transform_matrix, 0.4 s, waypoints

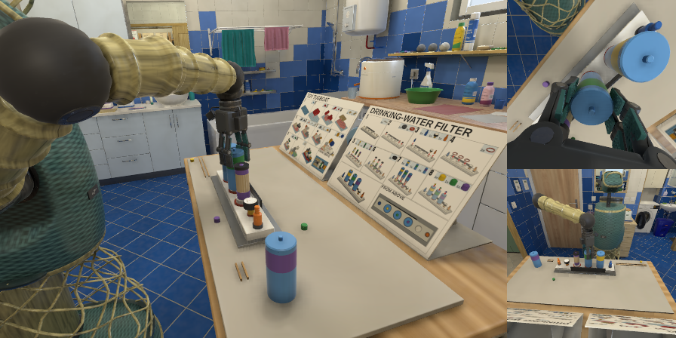R 652 -20 153, 0 0 -100, 76 65 1, 54. Base. Camera 671 -818 431, 4 93 -37, 100 -6 -5
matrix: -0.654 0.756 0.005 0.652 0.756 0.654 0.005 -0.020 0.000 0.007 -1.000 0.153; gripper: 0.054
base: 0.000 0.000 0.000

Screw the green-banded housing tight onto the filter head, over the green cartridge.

matrix: -0.164 0.986 0.006 0.652 0.986 0.164 0.003 -0.020 0.002 0.006 -1.000 0.152; gripper: 0.046
